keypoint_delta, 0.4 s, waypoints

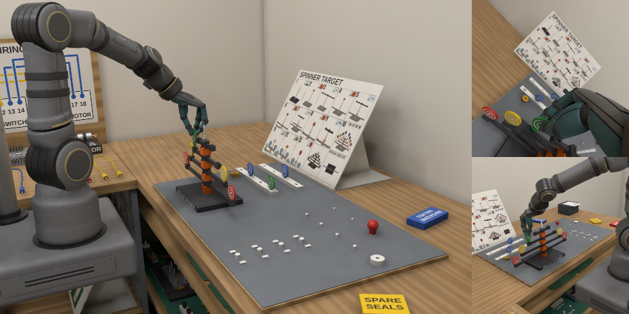R -121 318 1294, 2 100 1, 95 -2 32, 0, tips 12 33 105, 21 44 106, 6 46 105. Base. Camera 487, -1 29 96, 100 4 0

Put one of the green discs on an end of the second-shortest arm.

R500510500499499501499499500t503515494i498493497m499494497
